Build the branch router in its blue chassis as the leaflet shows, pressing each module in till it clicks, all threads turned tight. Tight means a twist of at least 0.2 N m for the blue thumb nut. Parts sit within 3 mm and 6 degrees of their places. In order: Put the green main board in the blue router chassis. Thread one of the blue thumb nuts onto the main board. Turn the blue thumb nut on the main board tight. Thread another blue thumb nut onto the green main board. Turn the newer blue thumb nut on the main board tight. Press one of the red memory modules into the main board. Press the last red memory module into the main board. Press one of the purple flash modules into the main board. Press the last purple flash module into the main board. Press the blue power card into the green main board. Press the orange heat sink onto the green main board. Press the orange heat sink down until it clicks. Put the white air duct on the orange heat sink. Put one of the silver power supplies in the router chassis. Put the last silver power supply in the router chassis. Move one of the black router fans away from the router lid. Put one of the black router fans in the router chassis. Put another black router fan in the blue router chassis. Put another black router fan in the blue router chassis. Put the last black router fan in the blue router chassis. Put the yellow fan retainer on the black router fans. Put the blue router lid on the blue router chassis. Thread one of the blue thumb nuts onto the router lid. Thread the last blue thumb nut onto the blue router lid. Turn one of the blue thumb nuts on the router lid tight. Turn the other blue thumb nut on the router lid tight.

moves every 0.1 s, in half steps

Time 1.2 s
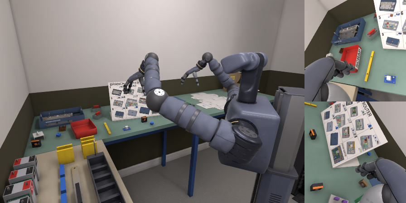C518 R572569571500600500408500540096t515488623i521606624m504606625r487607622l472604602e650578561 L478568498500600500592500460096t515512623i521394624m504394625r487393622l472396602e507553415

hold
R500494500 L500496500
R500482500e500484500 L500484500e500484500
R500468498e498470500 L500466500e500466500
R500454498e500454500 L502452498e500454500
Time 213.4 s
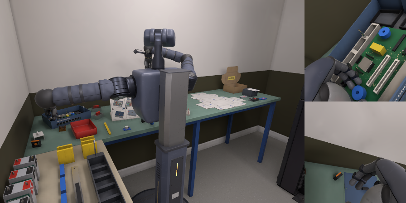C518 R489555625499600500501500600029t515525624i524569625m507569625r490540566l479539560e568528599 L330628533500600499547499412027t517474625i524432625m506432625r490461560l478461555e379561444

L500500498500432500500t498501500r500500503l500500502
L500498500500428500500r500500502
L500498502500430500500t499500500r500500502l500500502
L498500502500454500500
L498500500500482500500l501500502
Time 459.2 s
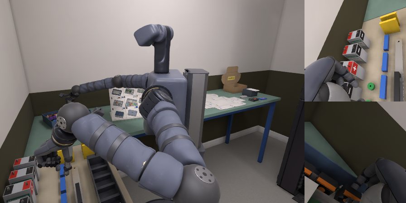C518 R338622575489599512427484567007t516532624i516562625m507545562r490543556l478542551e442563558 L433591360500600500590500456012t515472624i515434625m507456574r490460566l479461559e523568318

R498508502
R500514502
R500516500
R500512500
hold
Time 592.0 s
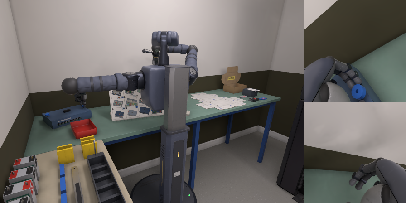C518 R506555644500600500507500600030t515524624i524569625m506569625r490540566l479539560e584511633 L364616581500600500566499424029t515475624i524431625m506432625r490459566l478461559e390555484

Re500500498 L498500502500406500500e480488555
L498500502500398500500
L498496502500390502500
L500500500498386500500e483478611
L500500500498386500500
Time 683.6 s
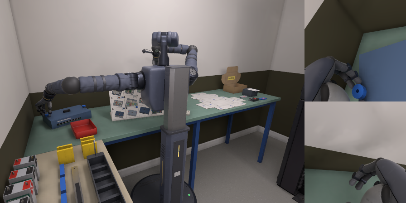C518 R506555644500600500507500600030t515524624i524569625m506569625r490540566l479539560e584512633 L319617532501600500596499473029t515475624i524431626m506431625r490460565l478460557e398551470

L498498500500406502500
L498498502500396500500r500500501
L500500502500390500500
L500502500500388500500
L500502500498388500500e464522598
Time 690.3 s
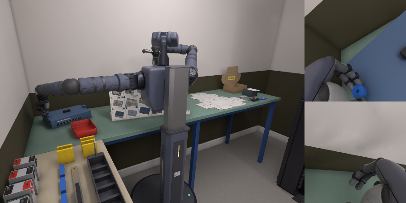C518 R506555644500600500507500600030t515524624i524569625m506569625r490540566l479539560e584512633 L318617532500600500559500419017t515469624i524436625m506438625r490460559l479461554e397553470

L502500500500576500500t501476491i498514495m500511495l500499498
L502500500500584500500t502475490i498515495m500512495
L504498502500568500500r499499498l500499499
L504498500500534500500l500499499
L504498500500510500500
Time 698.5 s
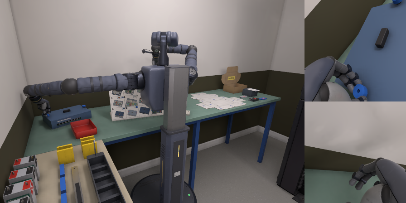C518 R506555644500600500507500600030t515524624i524569625m506569625r490540566l479539560e584512633 L317617532499600500513500401016t519469624i523435626m505440624r490459557l479460552e391555482

hold
Lt496477491i499517494m500508496
L508498501498496498500t498489497i500508498m500504498
L506498500498488498500t501500500i499500500m501500500r501500500l500501500
L506498500500470498500t501502500i499498500m500498500
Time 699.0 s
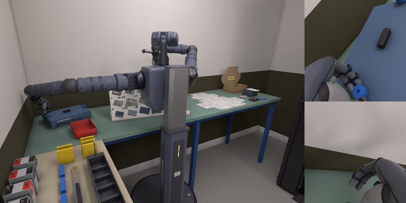C518 R506555644500600500507500600030t515524624i524569625m506569625r490540566l479539560e584512633 L318617532500600500519500402019t519471624i523434626m505439625r490458556l478459551e391555481

L506500498500450500500t501502500i499497500m500497500
L506500498498438500500t501503500i500496500m500497500
L504500500500434500500m500497500
L502500500500432500500m500499499e518492467
L500500500500432500500
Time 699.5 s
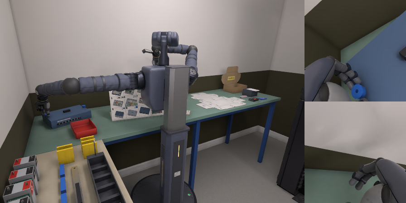C518 R506555644500600500507500600030t515524624i524569625m506569625r490540566l479539560e584512633 L318617532500600499570499428027t519474624i523430626m505434625r491458556l478460551e397552470

L500498500500432500500
L502498502500432500500
L500498500500436502500t498501500i501501500m500498501r500501504l500500503
L498498502502458502500t497501500m501498501l501501503
hold
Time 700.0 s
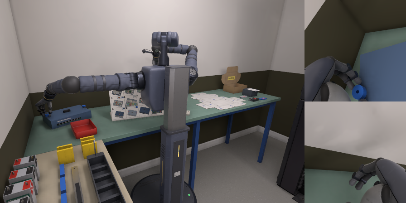C518 R506555644500600500507500600030t515524624i524569625m506569625r490540566l479539560e584512633 L318617532500600500595500470027t517474624i523431626m506433625r491459560l478460554e398550469

Lm501499500r499500502l501501504
L500500498t499500500r499500502
Lt499500500m500499500
Lr500500502l500500502
Lt499495500i500507499m500505500r500500504l500500503
Lm500505500
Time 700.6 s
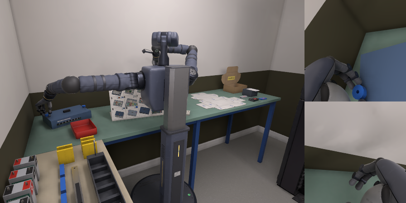C518 R506555644500600500507500600030t515524624i524569625m506569625r490540566l479539560e584512633 L318617532500600500595500470023t515473624i524434626m506434625r490459564l479461559e398550469

Li500507500m500505500
Lt500501500i500501500m500505500
Lt500495499i500503499m500502499
Lt501484495i499508497m500506497r500500498l500500498
Lt502474491i498513496m500510495r500500497l501500497
Lt502479493i498510497m500508496
L500500500500514500500t503481494m499508497r500500497l501499497
L502500500500540500500i498511497r500500497
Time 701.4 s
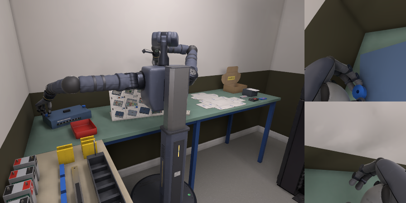C518 R506555644500600500507500600030t515524624i524569625m506569625r490540566l479539560e584512633 L318617532500600500594500466018t515470624i524436625m506438625r490459563l479461557e398550469

L502500500500560500500l501499498
L500500500500566500500t501480494i498513496m500508497r500500497l500500498
L502500502500568500500t498478492i498515495m500509496l500500498
L504500502500568500500t496476491i498517494r500499497l500500498
L504500502500572500500t494475490i499519493m500509496l500499498
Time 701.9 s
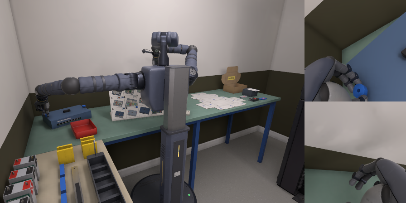C518 R506555644500600500507500600030t515524624i524569625m506569625r490540566l479539560e584512633 L318617532500600500561500421016t521468624i522434626m505440624r490459559l479460553e397552471

L506500502498580498500r500499498
L506500502498584498500t492476490m501508496r500499498
L508498505500558500500
L508498505500526500500t488478491r499499499l500499499
L510498503500508498500t486477491m501505498
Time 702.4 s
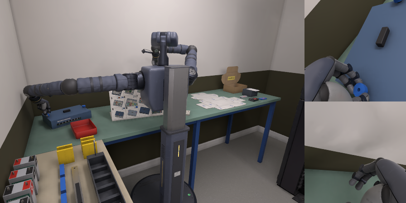C518 R506555644500600500507500600030t515524624i524569625m506569625r490540566l479539560e584512633 L317617532499600500513500401013t525467623i525434626m505443623r490458556l478459552e391555482

Lt484477491
hold
Lt489482493i497516495m501504498
L510498503t495493498i499506499m500501499
Lt501500500i500499500m500499500
Lt500502500i500498500m500498500
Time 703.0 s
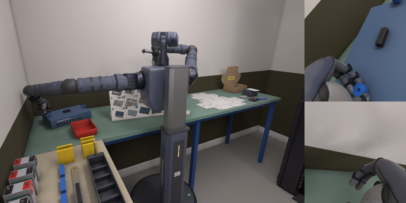C518 R506555644500600500507500600030t515524624i524569625m506569625r490540566l479539560e584512633 L317617532499600500513500401015t526468624i525432626m504442624r490457556l478458551e391556482

Lt500503500i500497500m500496500
Lt499504500i500497500m500495500
Lt495506500i500496499m501490501r500502503l500500502
Lt493505501i499499500m501488502r500502506l501502505
Lt492504501i499501500m502489502r501502506l500501503
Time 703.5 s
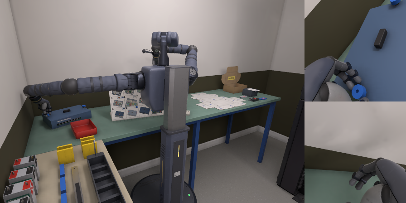C518 R506555644500600500507500600030t515524624i524569625m506569625r490540566l479539560e584512633 L318617532500600500512500401029t520474624i524428626m505431625r490460560l478459554e391556482

Lt494502501m502496501r500500503l501502505
Lt496501500m501501500r500500502l501501504
Lr500500502
L500496500i500501500m500502500r500501503l500500502
L502472500r500500502
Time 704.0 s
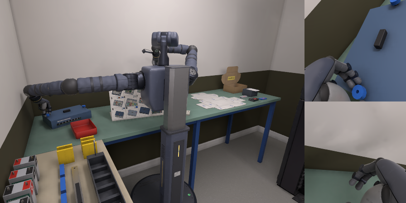C518 R506555644500600500507500600030t515524624i524569625m506569625r490540566l479539560e584512633 L318616532500600500511500401030t515476624i524430626m506430625r490460564l479461559e391556482

L502448500r500500502l500500501
L502442498
L500450498
L500470500
L500488502
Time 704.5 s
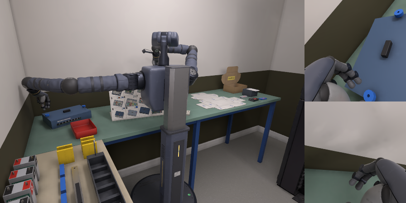C518 R506555644500600500507500600030t515524624i524569625m506569625r490540566l479539560e584512633 L318604532500600500512500401030t515476624i524431626m506430625r490460566l479461560e391554481

hold
hold
L507484488500498500500t500503500i500497500m500497500
L514470473500496500500t500511500i500489500m500489500
L523468453500494500500t500515500i500485500m500486500
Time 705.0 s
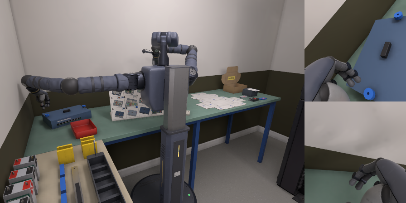C518 R506555644500600500507500600030t515524624i524569625m506569625r490540566l479539560e584512633 L320600529500600500514500401042t515482625i524424626m506424626r490460566l479461560e393554478

L528474442500492500500e532502440
L523482447500492500500e531504448
L516488465500494500500m500498500e520504465
L509494485
hold
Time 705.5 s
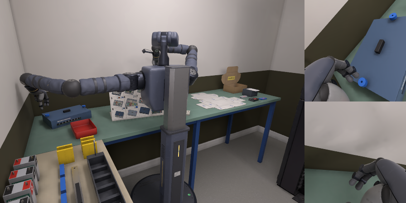C518 R506555644500600500507500600030t515524624i524569625m506569625r490540566l479539560e584512633 L325597519500600500519500402060t515491624i524416626m506416625r490460566l479461560e399554467

hold
hold
L521494485500494500500
L544486469500488500500
L572476449500482500500
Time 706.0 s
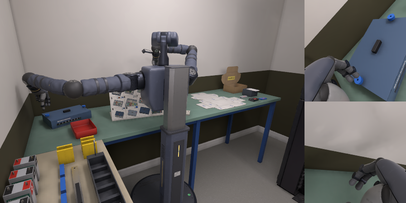C518 R506555644500600500507500600030t515524624i524569625m506569625r490540566l479539560e584512633 L331595515500600499524500403060t515491624i524416626m506416625r490460566l479461560e404554461

L592468438502478500500
L601466432502474500500
L600466434500474498500e609496425
L592470440500476498500e600498442
L579474449500480498500
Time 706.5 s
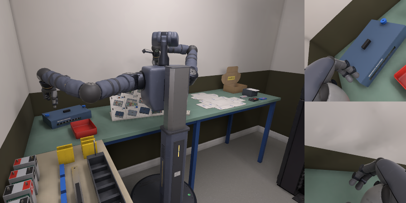C518 R507555644500600500507500600030t515524624i524569625m506569625r490540566l479539560e584512633 L357586498499600500546500411060t515491624i524416626m506416625r490460566l479461560e431553440

L559482462500486498500
L540488473500490498500
L519494487
L504498496
hold
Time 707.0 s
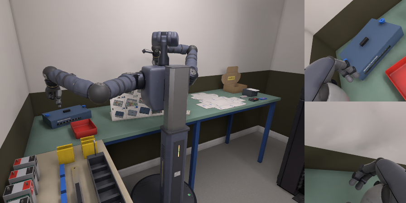C518 R506555644500600500507500600030t515524624i524569625m506569625r490540566l479539560e584512633 L364584493500600500551500414060t515491624i524416626m506416625r490460566l479461560e443552436

hold
hold
hold
hold
hold
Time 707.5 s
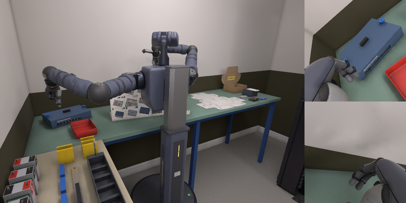C518 R506555644500600500507500600030t515524624i524569625m506569625r490540566l479539560e584512633 L364584493500600500551500414060t515491624i524416626m506416625r490460566l479461560e443552436

hold
hold
hold
hold
hold
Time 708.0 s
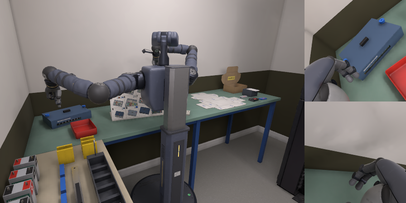C518 R506555644500600500507500600030t515524624i524569625m506569625r490540566l479539560e584512633 L364584493500600500551500414060t515491624i524416626m506416625r490460566l479461560e443552436

done
